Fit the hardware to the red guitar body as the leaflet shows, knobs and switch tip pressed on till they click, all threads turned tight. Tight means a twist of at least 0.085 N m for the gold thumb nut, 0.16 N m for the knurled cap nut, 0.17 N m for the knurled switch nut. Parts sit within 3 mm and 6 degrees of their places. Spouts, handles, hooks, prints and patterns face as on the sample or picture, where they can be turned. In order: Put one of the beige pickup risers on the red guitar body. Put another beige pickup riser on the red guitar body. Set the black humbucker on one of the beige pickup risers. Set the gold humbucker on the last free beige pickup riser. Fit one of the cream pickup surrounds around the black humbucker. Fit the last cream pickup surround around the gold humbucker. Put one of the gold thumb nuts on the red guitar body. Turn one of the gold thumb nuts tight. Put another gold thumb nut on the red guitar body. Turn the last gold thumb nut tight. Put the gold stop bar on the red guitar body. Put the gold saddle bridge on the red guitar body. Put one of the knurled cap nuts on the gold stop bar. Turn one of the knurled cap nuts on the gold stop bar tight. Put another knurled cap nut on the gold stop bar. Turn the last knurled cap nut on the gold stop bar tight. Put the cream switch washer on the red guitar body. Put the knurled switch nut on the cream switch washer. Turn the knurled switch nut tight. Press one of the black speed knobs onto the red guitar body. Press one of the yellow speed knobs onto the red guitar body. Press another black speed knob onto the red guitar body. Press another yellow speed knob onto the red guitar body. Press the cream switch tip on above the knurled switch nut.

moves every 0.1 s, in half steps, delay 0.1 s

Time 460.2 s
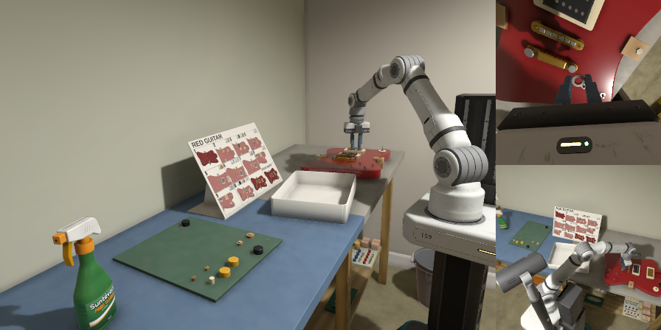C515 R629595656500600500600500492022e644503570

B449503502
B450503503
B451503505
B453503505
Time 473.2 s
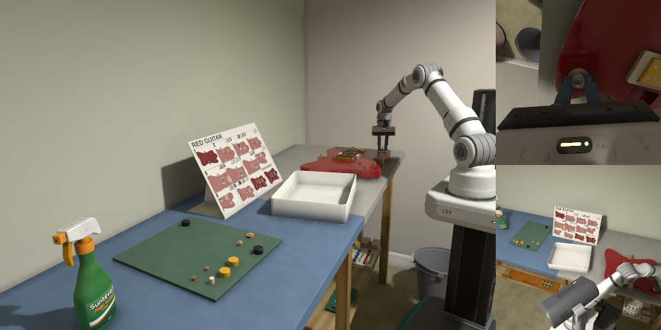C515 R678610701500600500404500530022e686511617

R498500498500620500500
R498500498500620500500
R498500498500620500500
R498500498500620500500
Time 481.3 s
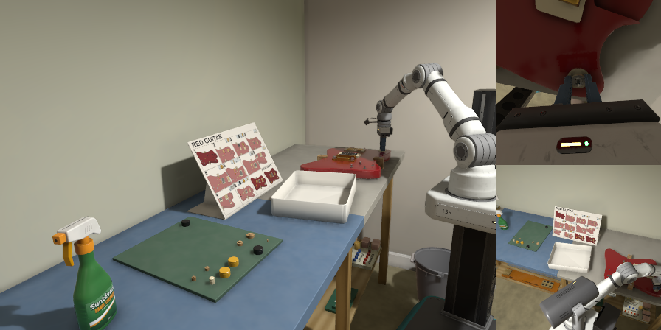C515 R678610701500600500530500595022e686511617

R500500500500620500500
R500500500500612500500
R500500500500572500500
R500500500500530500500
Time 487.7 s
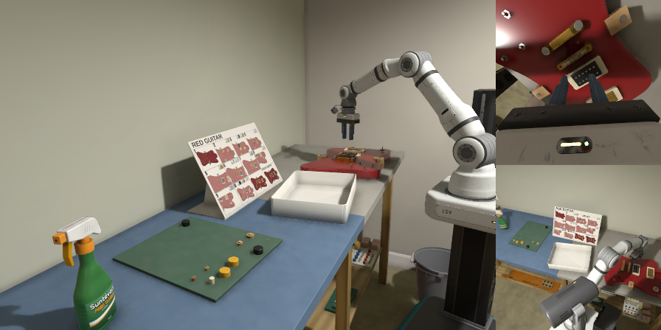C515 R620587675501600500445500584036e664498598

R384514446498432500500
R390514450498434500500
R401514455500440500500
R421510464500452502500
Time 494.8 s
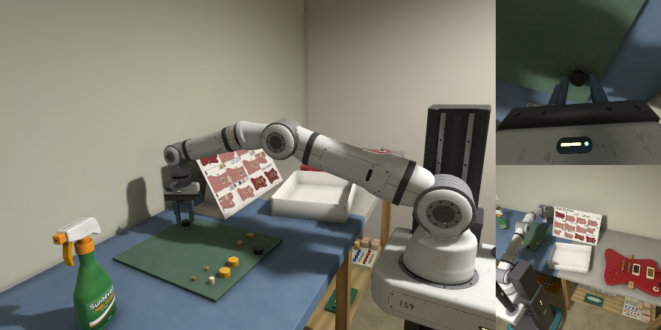C515 R440618516500600500401500512036e520541472

hold
hold
R500498500500500500482
hold
hold
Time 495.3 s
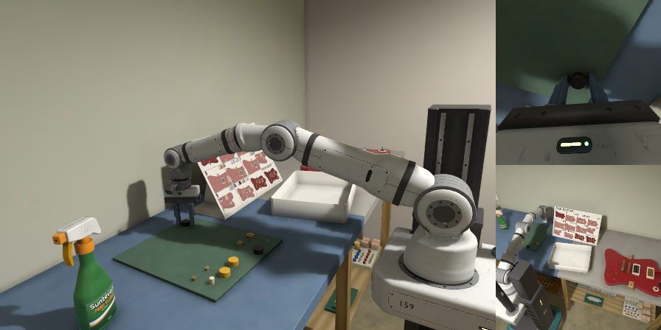C515 R440619516500600500401500512036e520542472

R500500500
hold
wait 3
R500480500
R502458500500498500500
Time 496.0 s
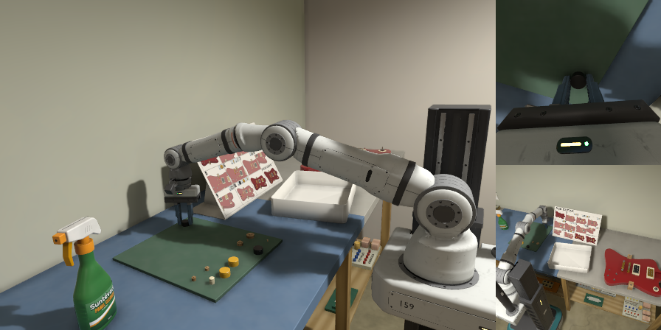C515 R440619516500600500401500512027e520542472

R512430493500488500500
R527414486500478500500
R555406478500470500500
R584412476500466500500
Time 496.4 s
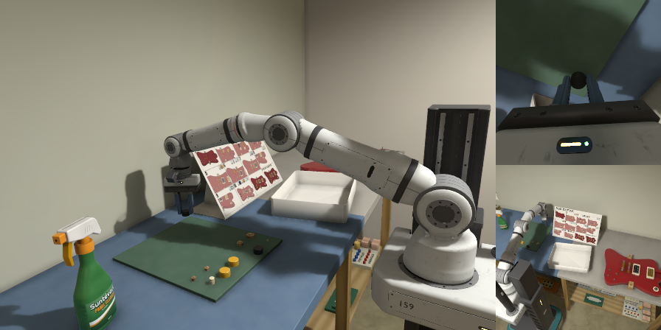C515 R443607515500600500400500505027e523533470

R609428482500464500500
R622444493498464498500
R629462507498464498500
R630474519500464498500
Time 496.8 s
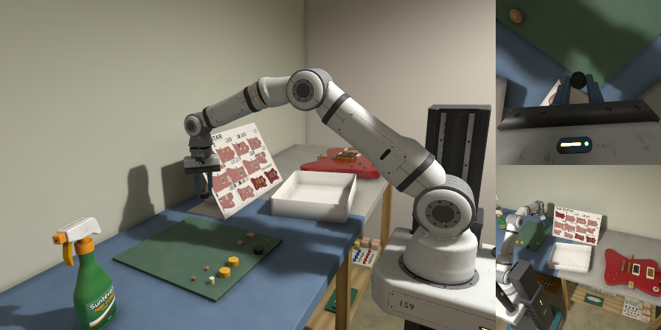C515 R463592512499600500402499480027e540507465

R632484529500464498500
R631492535500464498500
R629498543500464498500
R626500547500464498500
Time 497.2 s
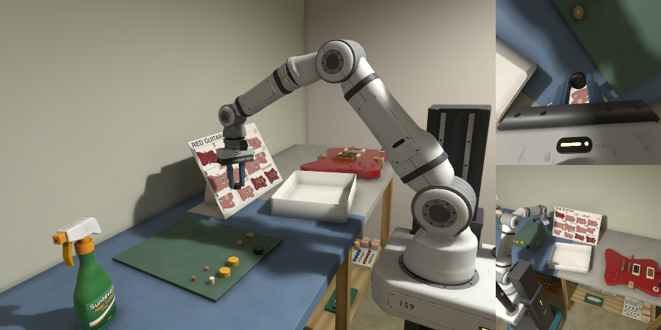C515 R489588516499600500410499456027e557493463

R624504551500464498500
R622506555500464498500
R621508560502464500500
R619510562502464500500
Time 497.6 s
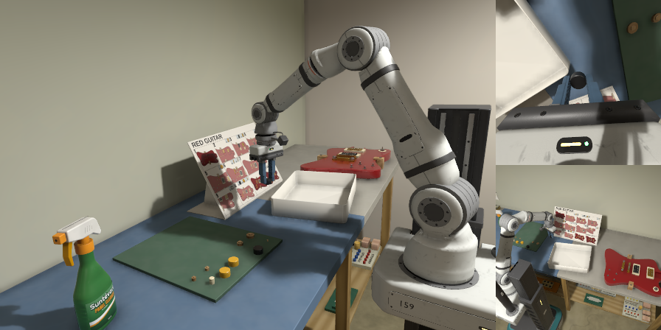C515 R515589526500600500424499434027e570487464

R619512566500464498500
R615512568500464498500
R609512566500464498500
R598512559502468498500
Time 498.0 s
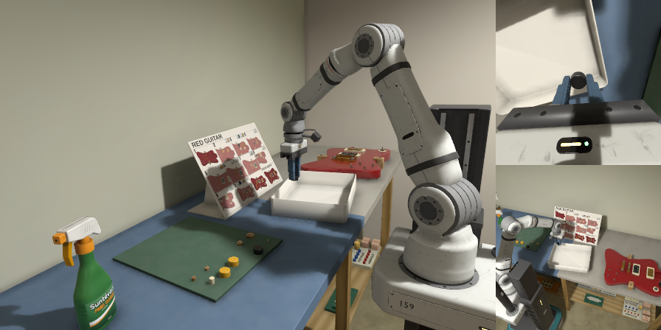C515 R539591539499600499443499418027e580486469

R578510551502474500500
R557508538500482500500
R532504522500490500500
hold
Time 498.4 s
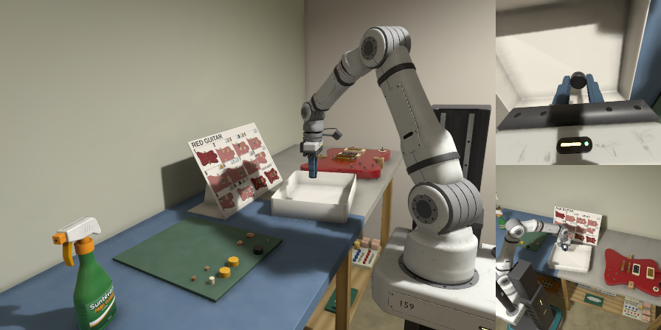C515 R556593549499600500460499408027e585487474

hold
hold
hold
hold
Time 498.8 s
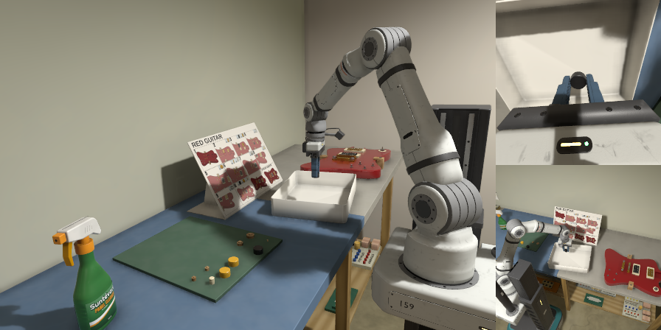C515 R558593550500600500462500408027e586488475

B499500500
B494500499
B488500497
B481500495
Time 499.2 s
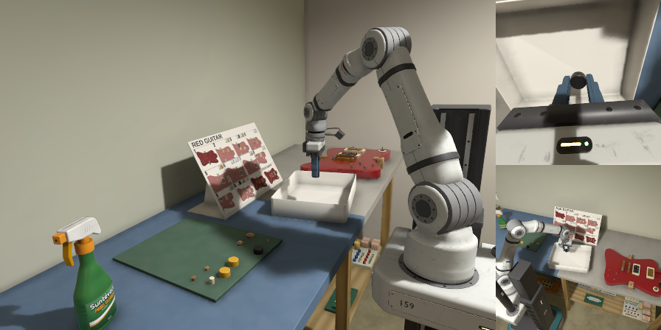C515 R558593551500600500461500408027e586488476

B475500491
B469501489
B464501488
B459501488
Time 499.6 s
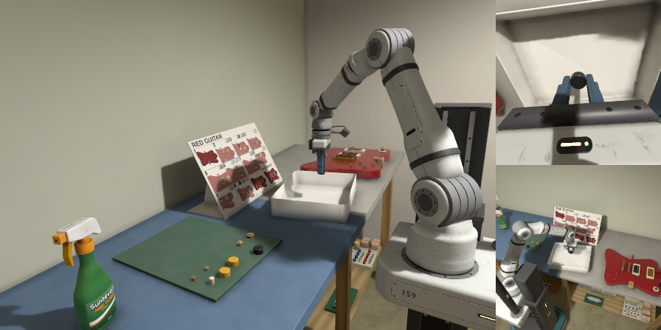C515 R566593561500600500460500408027e592487484

B455501487
B452502487
B450502487
B449502488
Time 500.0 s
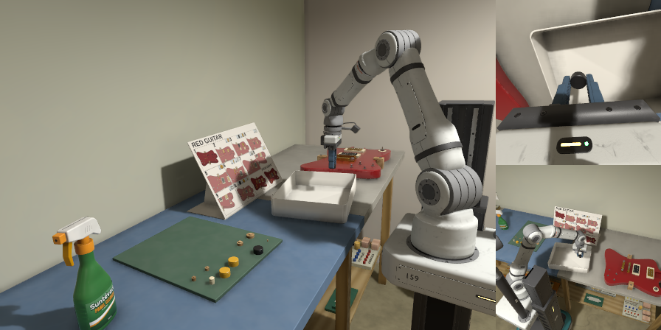C515 R582593579500600500456500410027e604488499

B449503489
B449503490
B450503492
B452503495
